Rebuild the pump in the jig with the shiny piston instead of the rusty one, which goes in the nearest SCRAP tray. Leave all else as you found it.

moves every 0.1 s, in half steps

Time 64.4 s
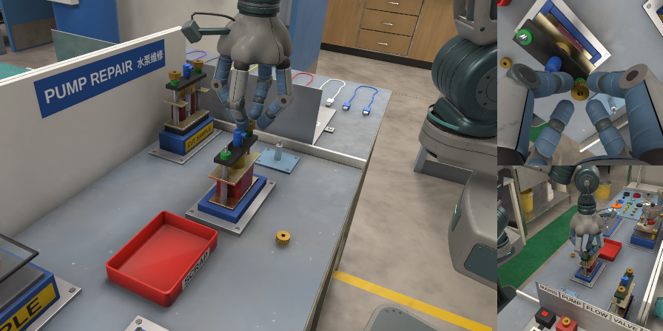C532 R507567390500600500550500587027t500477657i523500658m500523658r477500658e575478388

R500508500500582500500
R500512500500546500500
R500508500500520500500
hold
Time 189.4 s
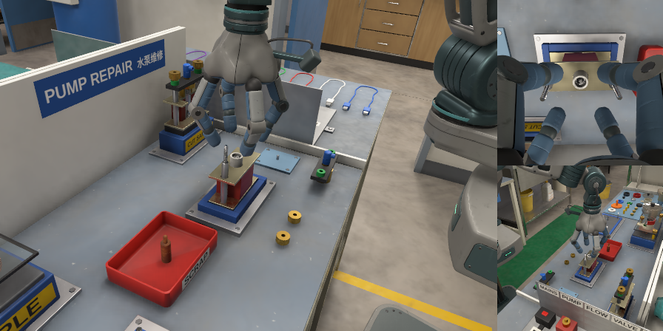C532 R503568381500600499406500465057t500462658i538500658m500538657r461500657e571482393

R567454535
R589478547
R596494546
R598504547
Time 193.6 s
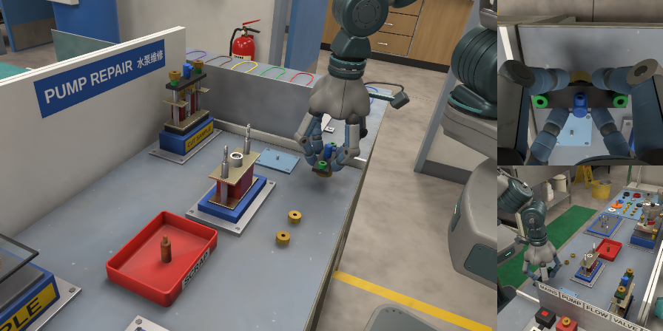C532 R546588403500600500407500464041t500471657i530500657m500531657r468500657e601477407

R478410488
R465410483
R445422474
R428436466500500500500
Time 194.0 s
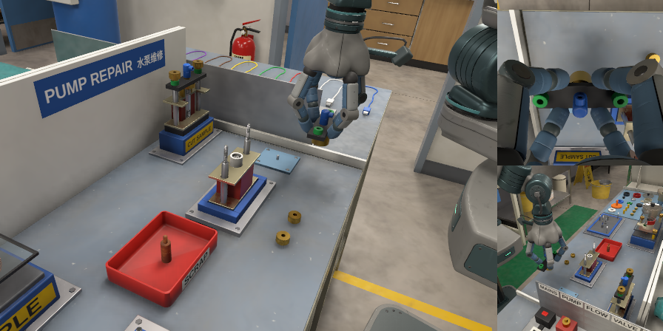C532 R539570399500600500407500464041t500471657i530500657m500531657r468500657e605476406

R417460459
R413480454
R411492453
R410498455
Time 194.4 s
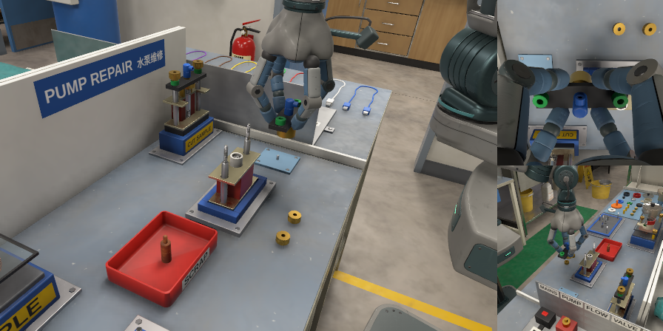C532 R521564390500600500407501464041t500471657i530500657m500531657r468500657e589478400

R421500460
R432500467
R447500474
R458502479500502502500m499480492
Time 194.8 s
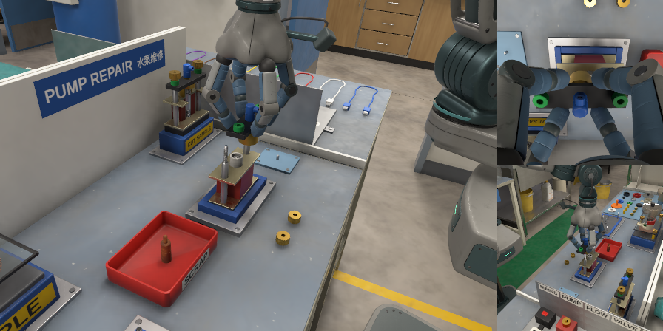C532 R506564382501600500407501464041t500471657i530500657m500531657r468500657e574481394

R476506488
R493510496
R502508500
hold
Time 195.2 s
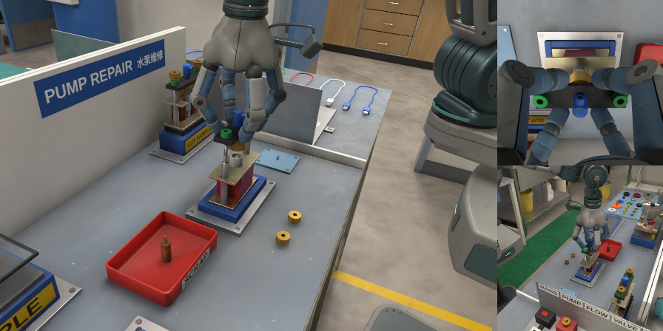C532 R503566381500600500406500465041t500471657i530500657m500531657r468500657e571483393

hold
R500498500m499480492
Rm499480492
R500500500m499480492
R502502500502500500500t500514495m499480492
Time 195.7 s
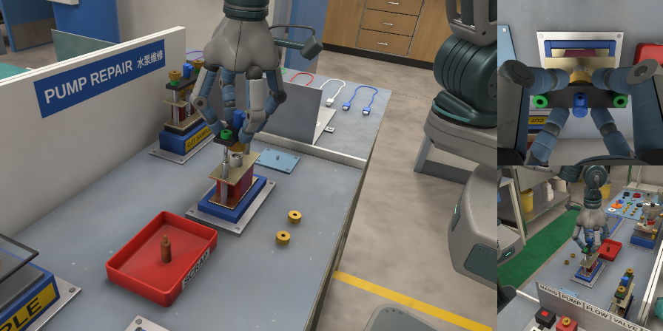C532 R503566381500600500406500465041t500471657i530500657m500531657r468500657e571483393

R502506500m499480491r522500490
R500510500m499480491
R500512500m499480491
R500512500m499480492
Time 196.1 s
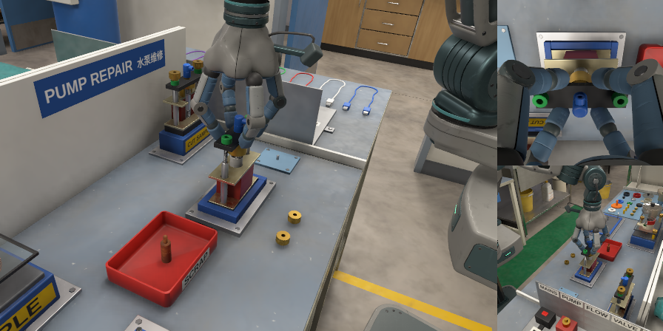C532 R503568381500600501406500465041t500471657i530500657m500531657r468500657e571483393

R500510500m498481492
R500508500m498481492
Rm498480492
Rm498480492
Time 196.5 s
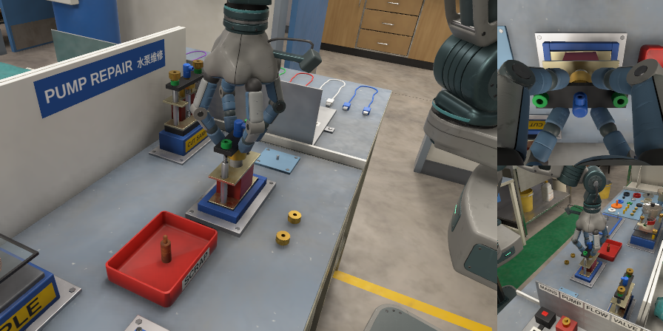C532 R503570381500600501406500465041t500471657i530500657m500531657r468500657e571483393

Ri481499492m498480492
Ri481499492m498480492
Ri481499492m498480492
R500504500i481499492m498480491
R500512500i481499492m498480491r522499490
R500518500i481499492m498480491r522499490
R502518500i481499492m498480492r522499491
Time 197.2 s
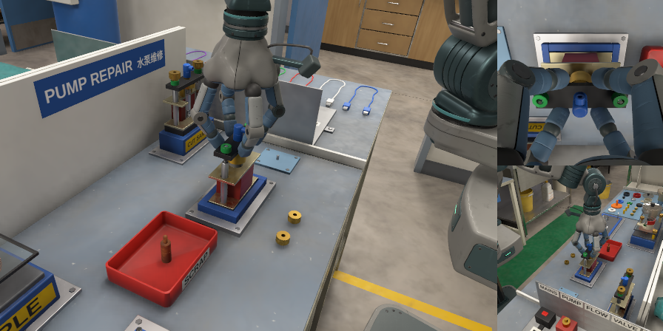C532 R503572381500600501406500465041t500471657i530500657m500531657r468500657e570483393

R500514500i481499492m498480492r522499491
R500510500i481499492m498480491r522499490
Ri481499492m498480491r522499490
Ri481499492m498480491r522499490
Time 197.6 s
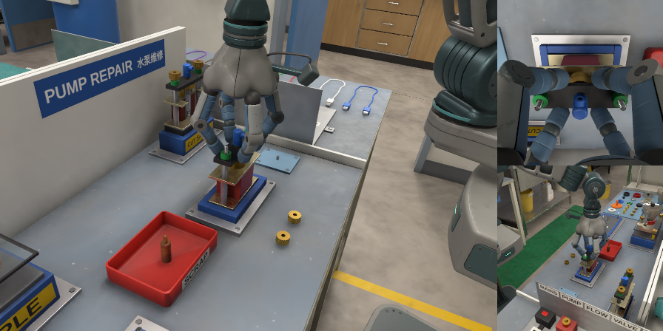C532 R503575381500600501406500465041t500471657i530500657m500531657r468500657e569484393

Ri481499492m498480491r522499490
Ri481499492m498480491r522499490
Rt500511496i485499494m498485494r517499493
Rt500504499i495500498m499495498r506500498
Rt500499500i501500500m500501500r499500500
Rt500497500i503500500m500503500r497500500
Rt500495500i505500500m500504500r495500500
Rt500489500i509500500m500510500r491500500
Ri509500500m500510500r492500500
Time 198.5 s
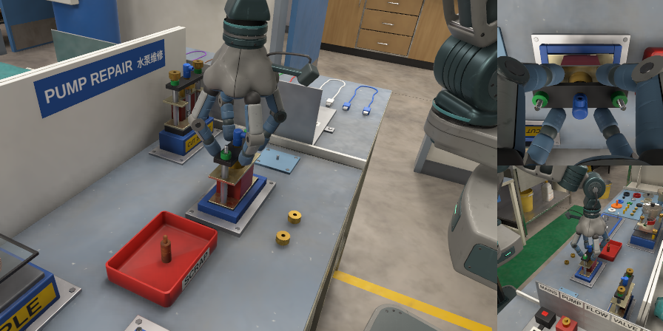C532 R503575381500600501406500465059t500461658i538500657m500539657r460500658e569484393

Rt500495499i504500500m500504500r497500500
Rt500500499
Rt500501500
R500498500r501500500
R500484500
R500466500
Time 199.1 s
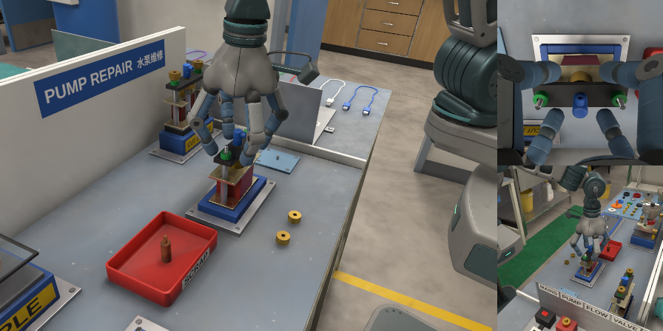C532 R503574381500600501406500465063t500459657i541500657m500541657r459500657e570484393

R502436500
R505420495
R530444464
R554482431
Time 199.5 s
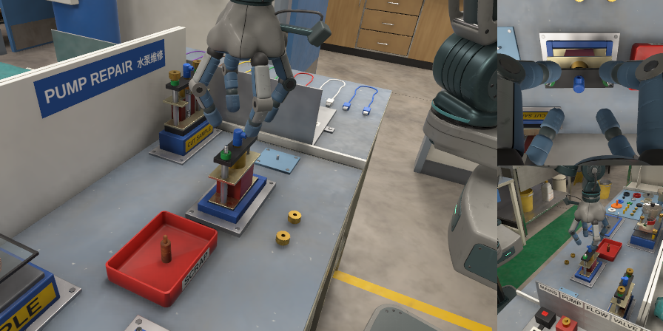C532 R505560378499600501406500465063t500459657i541500657m500541657r459500657e575481392

R566512416
R565532419
R554560433
R542580449
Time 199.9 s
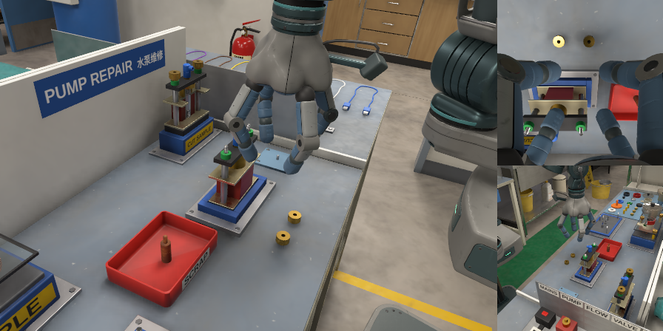C532 R518567361499600501406500465063t500459657i541500657m500541657r459500657e581479388

R527586467
R515582481498500500500e474514489
R508570492
R504556499
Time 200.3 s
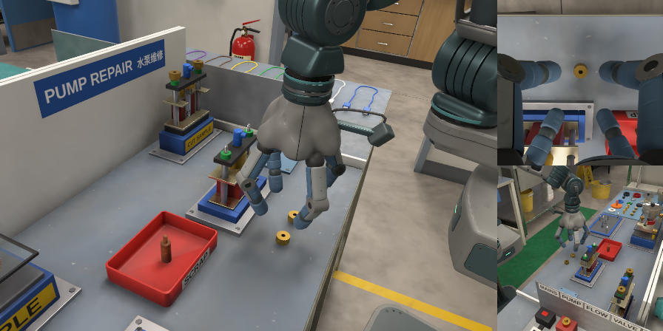C532 R522584357500600501406500465063t500459657i541500657m500541657r459500657e576481385

R500538498498500500500
R498524500
R500512502
hold
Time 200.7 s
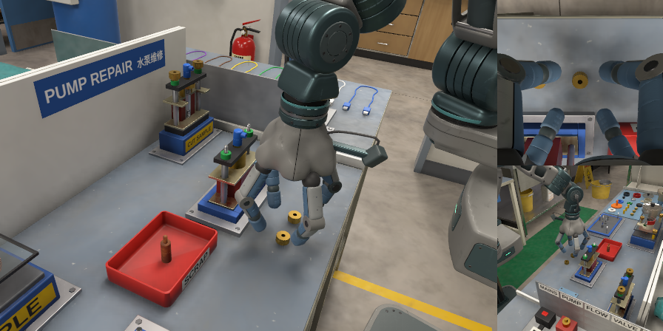C532 R522591356500600500406500465063t500459657i541500657m500541657r459500657e573482384

hold
hold
R500502500t500512500i489500500m500489500r512500500
R500504500
R500506500t500512500i488500500m500489500r512500500
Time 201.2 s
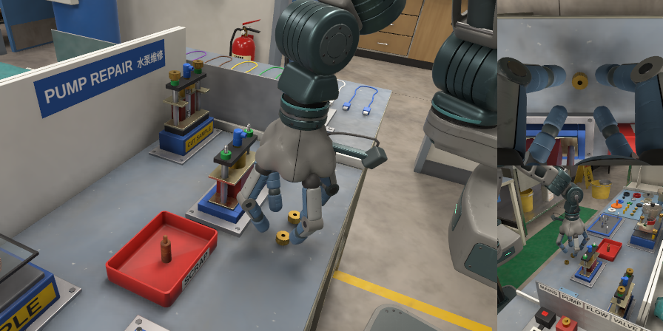C532 R522591356500600500406500465046t500468658i533500657m500534657r467500658e573483384

R502506500i490500500m500490500r505500500
R500506500t500505500i495500500m500496500r505500500
R500506500i496500500m500496500r504500500
R500512500t500503499i497500499m500498499r504500499
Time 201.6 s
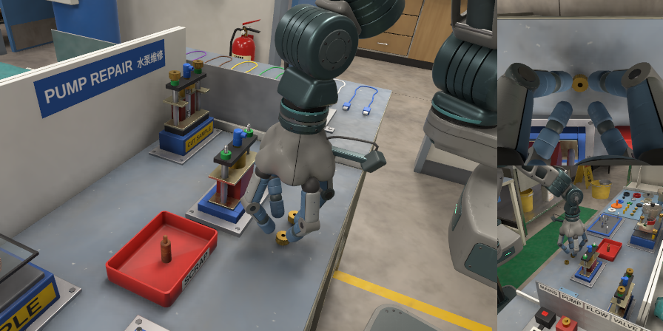C532 R522592356500600500406500465031t500476658i525500657m500526657r474500658e573483383

R500518500t500507497i490500496m500490496r510500496
R500524500t500502499i497500499m500498499r504500499
R500526500t500505498i493500497m500493498r508500497
R500522500t500496502i504500502m500503503r496500502
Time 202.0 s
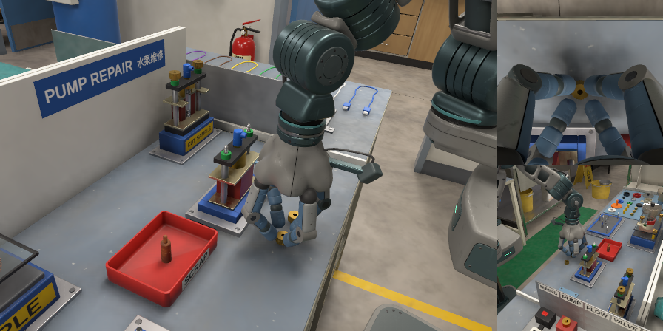C532 R522597356500600500406500465021t500480656i519500655m500520655r481500655e570484382

R500514500t500496502
R500508500i506500503r494500503
R500502500r497500501
Rm500501500
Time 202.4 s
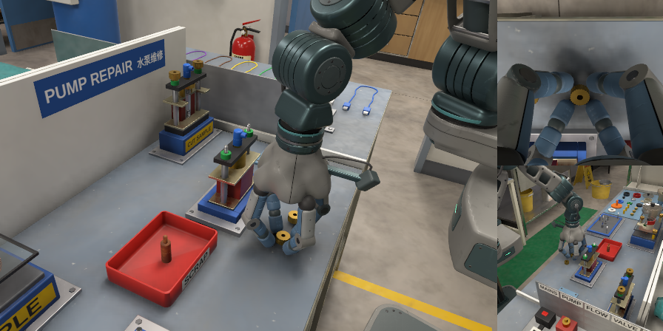C532 R522599356500600500406500465027t500477658i524500658m500523658r476500658e569485381

hold
Rt500505500i494500500m500494500r505500500
Rm500495500
Rt500505500i494500500m500495500r505500500
Rt500505500i494500500m500494500r505500500
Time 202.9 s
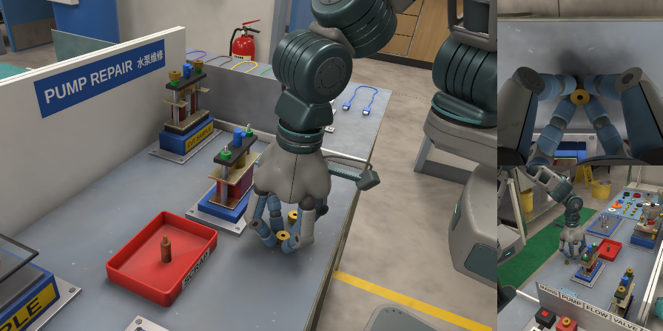C532 R522599356500600500406500465018t500481658i519500658m500519658r481500658e569485381

Rt500501500i499500500m500497500r505500500
Rt500504498i493500497m500494497r506500497
Rt500510494i484500491m500485491r515500491
Rt500514492i478500487m500479487r520500487
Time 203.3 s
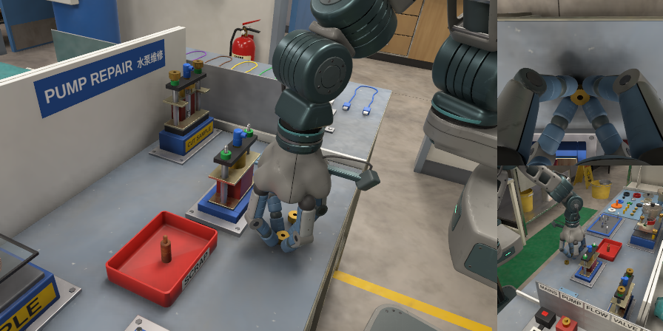C532 R522599356500600500406500465015t500483657i517500658m500517657r483500657e569485381

R500498500t500511494i482500490m500483490r516500491
R500486500500496500500t500510495m500484491
R500468500500484500500
R500444502500452500500
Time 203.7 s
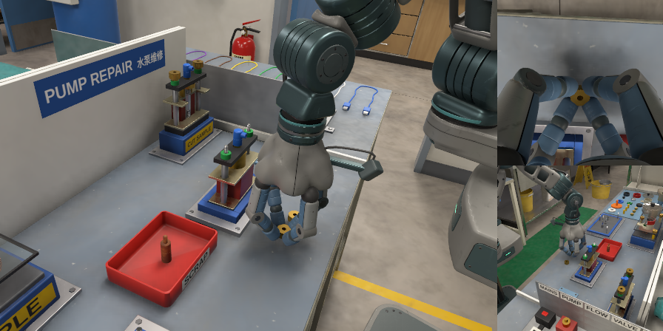C532 R522595356500600500410500456014t500483657i517500657m500517657r483500657e571484382

R497424503500420500500
R493408504500398500500t500511494i481500489m500481490r518500491
R486402507500388500500t500513493i478500487m500479488r520500489
R476402515500384498500t500514492i476500485m500477486r522500487
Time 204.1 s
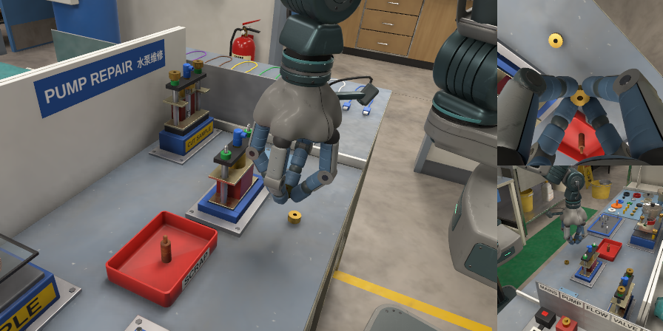C532 R520575358499600500464499407014t500484656i516500657m500517657r483500657e578480387

R466410522500384498500i477500486
R449434533500384500500t500514493
R434458541500382500500
R430482542502382500500
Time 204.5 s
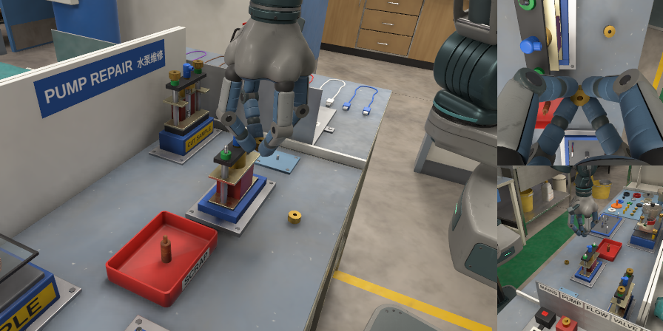C532 R509562365500600499547500412014t500484656i516500657m500516657r483500657e576481389

R435496537502384500500
R449500533500384500500
R461504525500388500500
R478510515500408502500
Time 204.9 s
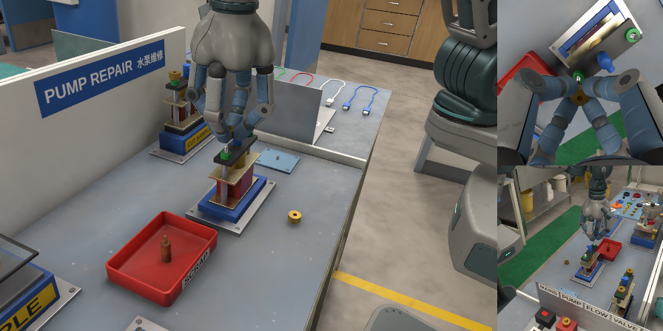C532 R499563371501600500597499474014t500483656i516500657m500516657r483500657e567485390

R493512504500432502500
R500508500500462502500
hold
hold
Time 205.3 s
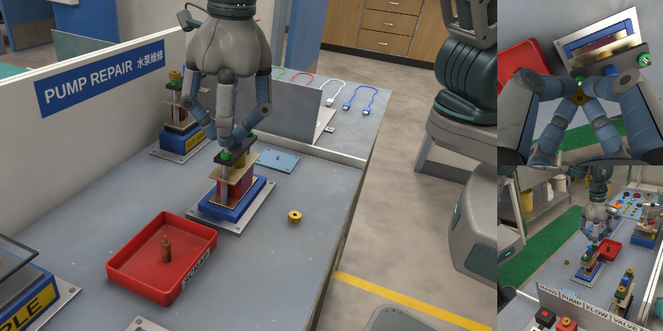C532 R498564371500600500600500497014t500483656i516500657m500516657r483500657e567486390

hold
R502510500
R502518500
R502520500
